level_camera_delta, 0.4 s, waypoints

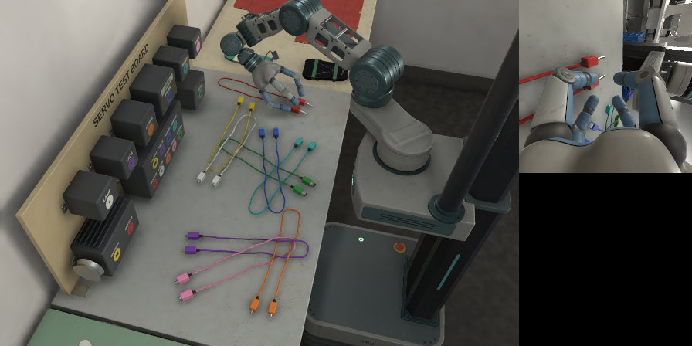R 119 1064 1221, 75 54 -38, 2 -59 -81, 44, tips 0 -32 157, 32 0 158, 0 32 158, -32 0 158. Base. Camera 1932, 1 76 65, 100 -1 0

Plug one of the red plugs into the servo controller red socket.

R505516498500500500499t500501500i500500500m500500500r500500500 B500500499
